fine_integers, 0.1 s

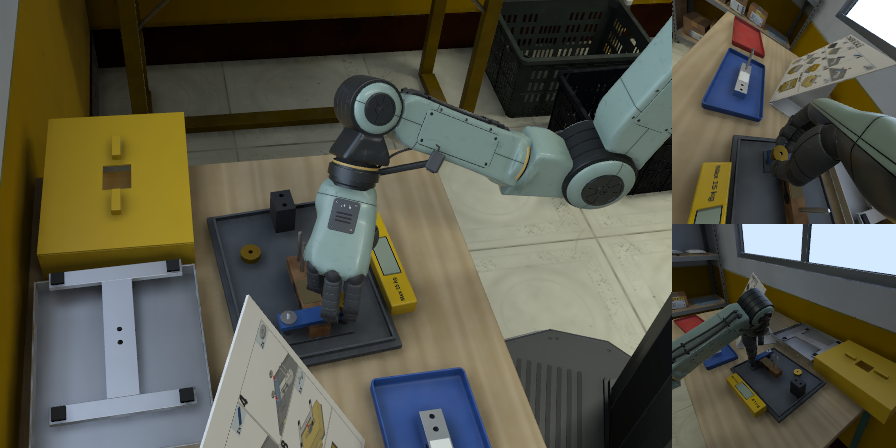R 497 257 73, -1 0 -100, 4 100 0, 25, tips 21 34 149, 30 78 150, 8 77 150, -14 52 68. Base. Camera 444 925 951, 8 -67 -74, -98 -20 8
49707,25652,7305,-685,-31325,3,2466,2114,3351,14882,3048,7761,14990,814,7694,14989,-1418,5171,6788,0,0,0

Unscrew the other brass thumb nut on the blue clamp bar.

49650,25647,7276,-6090,-30775,-27,3143,2118,2950,14883,3060,8041,14982,808,8076,14989,-1421,5179,6790,-7,0,4
